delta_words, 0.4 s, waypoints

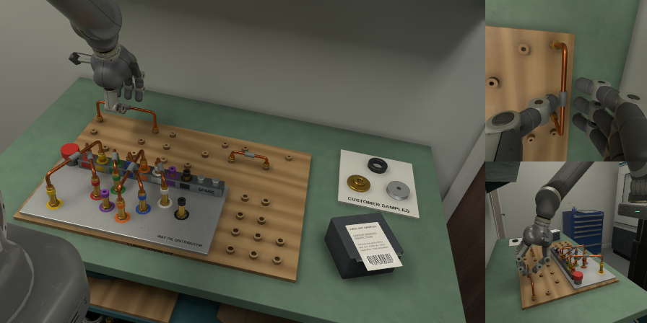R -252 654 971, 6 94 34, 19 -34 92, 22, tips 0 -24 176, 30 22 178, 0 21 178, -30 22 178. Base. Camera 758, 6 65 75, 100 -9 0

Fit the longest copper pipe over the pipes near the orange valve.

R down 15 tipaway 0 open 1t500500500i500500500m500500500r500499500 B501500500
